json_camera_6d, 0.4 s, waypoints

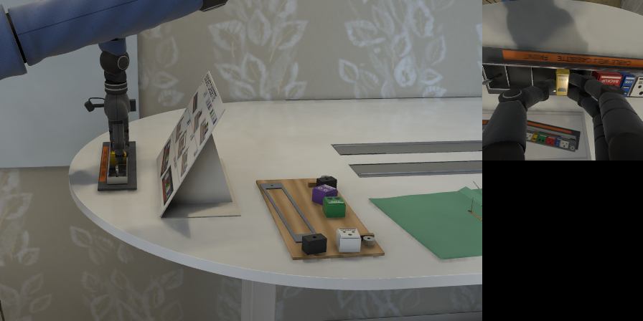R -335 -21 1971, -1 92 39, -16 -39 91, 19, tips 0 -22 176, 15 20 177, -15 19 177. Base. Camera 1728, 2 -95 -32
{"arm": {"position": [-0.335, -0.021, 1.971], "rotation": [-0.988, 0.048, -0.149, -0.156, -0.385, 0.910], "gripper": 0.019, "thumb": [0.000, -0.022, 0.176], "index": [0.015, 0.020, 0.177], "middle": [-0.015, 0.019, 0.177]}, "base": [0.000, 0.000, 0.000]}

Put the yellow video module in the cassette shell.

{"arm": {"position": [-0.334, -0.048, 1.955], "rotation": [-0.988, 0.041, -0.150, -0.155, -0.354, 0.922], "gripper": 0.046, "thumb": [0.000, -0.037, 0.176], "index": [0.015, 0.034, 0.178], "middle": [-0.015, 0.035, 0.178]}, "base": [0.000, 0.000, 0.000]}
